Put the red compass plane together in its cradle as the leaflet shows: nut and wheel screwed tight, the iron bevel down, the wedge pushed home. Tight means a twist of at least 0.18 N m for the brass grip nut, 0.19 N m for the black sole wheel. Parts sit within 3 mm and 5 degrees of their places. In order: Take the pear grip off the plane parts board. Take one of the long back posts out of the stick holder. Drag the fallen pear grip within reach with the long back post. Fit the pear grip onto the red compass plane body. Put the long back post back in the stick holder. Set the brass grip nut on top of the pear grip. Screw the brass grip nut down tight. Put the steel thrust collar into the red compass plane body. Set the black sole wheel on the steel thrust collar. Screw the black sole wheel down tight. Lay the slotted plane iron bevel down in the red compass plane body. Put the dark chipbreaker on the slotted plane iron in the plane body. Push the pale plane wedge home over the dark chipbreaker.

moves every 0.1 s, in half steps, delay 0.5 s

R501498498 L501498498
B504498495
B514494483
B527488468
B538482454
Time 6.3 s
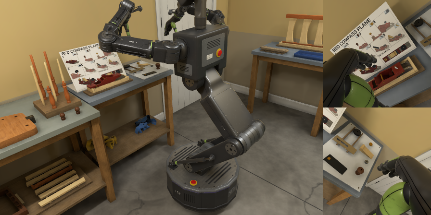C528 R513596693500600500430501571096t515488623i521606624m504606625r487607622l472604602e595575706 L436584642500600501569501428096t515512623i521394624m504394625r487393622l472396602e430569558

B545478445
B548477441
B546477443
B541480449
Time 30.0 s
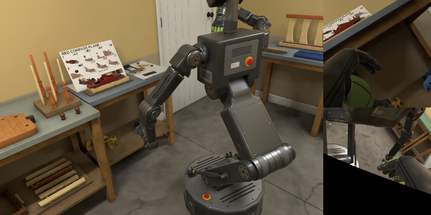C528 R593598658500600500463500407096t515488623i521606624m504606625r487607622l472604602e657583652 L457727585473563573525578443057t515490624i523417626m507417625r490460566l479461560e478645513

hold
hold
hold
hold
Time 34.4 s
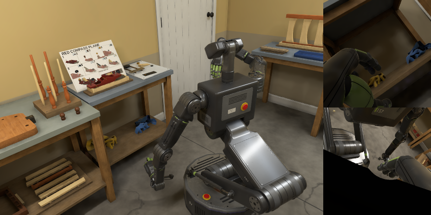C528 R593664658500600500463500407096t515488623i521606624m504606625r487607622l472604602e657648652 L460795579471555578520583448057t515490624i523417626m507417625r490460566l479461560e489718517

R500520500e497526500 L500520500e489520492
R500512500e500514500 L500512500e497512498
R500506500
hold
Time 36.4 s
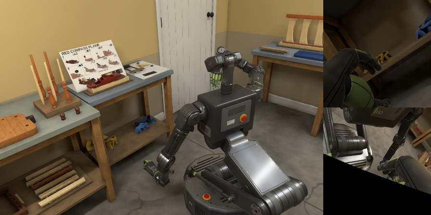C528 R593678658500600500463500407096t515488623i521606624m504606625r487607622l472604602e657663652 L453814598450560562539580454057t515490624i523417626m507417625r490460566l479461560e492737526

hold
L500500500
hold
hold
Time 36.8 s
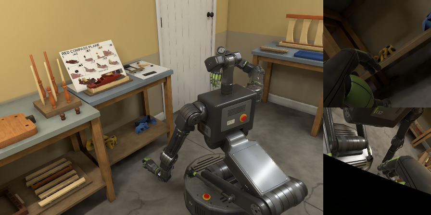C528 R593678658500600500463500407096t515488623i521606624m504606625r487607622l472604602e657663652 L451816603444562555544579457057t515490624i523417626m507417625r490460566l479461560e496740532

hold
R500496500 L500496500e496494502
R500490500e500492500 L500490500e496488502
R500482500e500484500 L498482499e499482502
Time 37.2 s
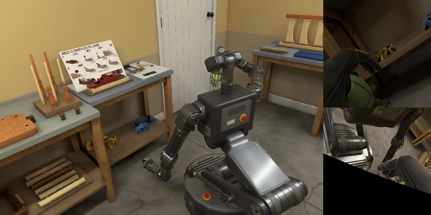C528 R593678658500600500463500407096t515488623i521606624m504606625r487607622l472604602e657663652 L451816603444562555544579457057t515490624i523417626m507417625r490460566l479461560e497740533

R500476500e500478500 L500476500e502476501
R500470500e500470500 L500470500e502470501
R498466499e500464500 L500464500e502464501
R498458499e500460500 L500458500e500460497
R500452500e497458500 L500452500e494456491
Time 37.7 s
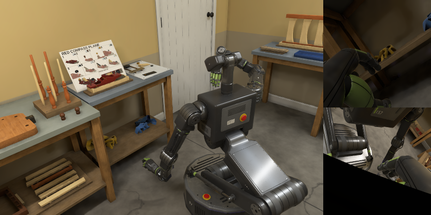C528 R593677658500600500463500407096t515488623i521606624m504606625r487607622l472604602e657662652 L451815603444562555544579457057t515490624i523417626m507417625r490460566l479461560e496739534

R500446500e497454500 L501448498e487454483
R500452500e499456502 L498452499e491456491
R500458500e500460500 L500458500e498460499
R500460500e500462500 L500458500e502460501
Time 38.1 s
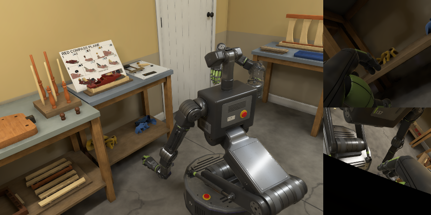C528 R593670658500600500463500407096t515488623i521606624m504606625r487607622l472604602e657654652 L451807603444562555544579457057t515490624i523417626m507417625r490460566l479461560e496730533

R500458500e500460500 L500458500e502458501
R498458499e500458500 L500458500e502458501
R498458499e500458500 L500458500e500460500
R500460500e500460500 L500460500e502460501
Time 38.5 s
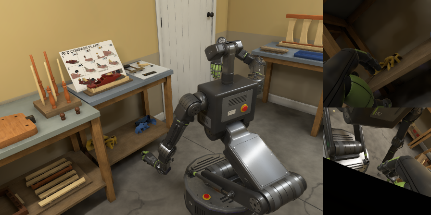C528 R593660658500600500463500407096t515488623i521606624m504606625r487607622l472604602e656646653 L451798603444562555544579457057t515490624i523417626m507417625r490460566l479461560e495723531

R500458500e500460500 L500458500e500460500
R501458498e500460500 L500458500e500460500
R501460498e500460500 L498460499e502460501
R500458500e500460500 L500458500e498460499
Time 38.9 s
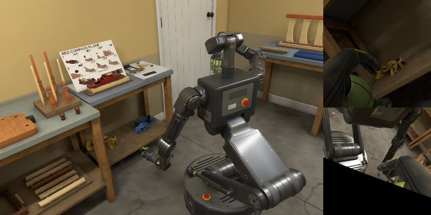C528 R593651658500600500463500407096t515488623i521606624m504606625r487607622l472604602e656638653 L451789603444562555544579457057t515490624i523417626m507417625r490460566l479461560e495714531

R500460500e500460500 L500460500e500460503
R498458499e500460500 L501460498e500460500
R498458499e500460500 L500458500e500460497
R501458498e500460500 L500458500e500460497
